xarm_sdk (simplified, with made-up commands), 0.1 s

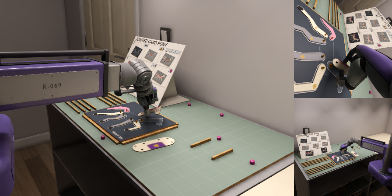R 610 256 49, 25 -3 -97, 36 93 7, 6, tips 18 28 105, 18 66 105, 6 32 74, -8 29 67, -17 31 59. Base. Camera 206 -639 452, 39 86 -33, 91 -41 0
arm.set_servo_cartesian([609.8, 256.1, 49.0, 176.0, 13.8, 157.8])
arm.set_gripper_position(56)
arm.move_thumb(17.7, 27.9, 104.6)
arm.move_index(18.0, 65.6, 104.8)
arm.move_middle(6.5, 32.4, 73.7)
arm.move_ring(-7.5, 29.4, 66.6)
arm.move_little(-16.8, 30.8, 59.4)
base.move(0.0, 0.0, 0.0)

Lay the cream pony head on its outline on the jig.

arm.set_servo_cartesian([611.8, 251.8, 47.7, 176.4, 14.0, 159.6])
arm.set_gripper_position(0)
arm.move_thumb(17.5, 29.9, 103.0)
arm.move_index(18.9, 60.0, 102.2)
arm.move_middle(6.4, 32.4, 73.5)
arm.move_ring(-7.8, 29.5, 64.8)
arm.move_little(-16.0, 30.7, 60.5)
